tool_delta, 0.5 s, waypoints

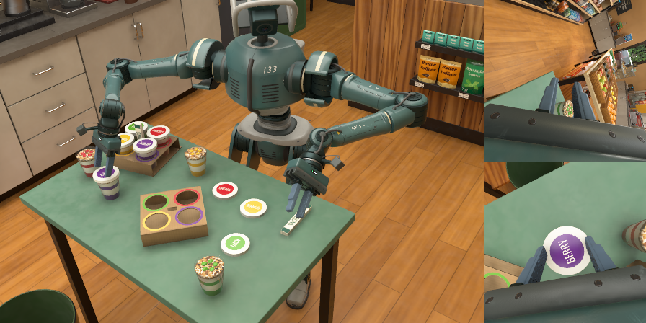R -521 925 1293, -29 93 -23, -64 -1 77, 64. L 84 809 910, -38 41 -83, -73 -69 -1, 24. Base. Camera 1048, -4 58 81, 100 6 0

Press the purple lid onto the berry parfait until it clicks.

R496500511 B500500500
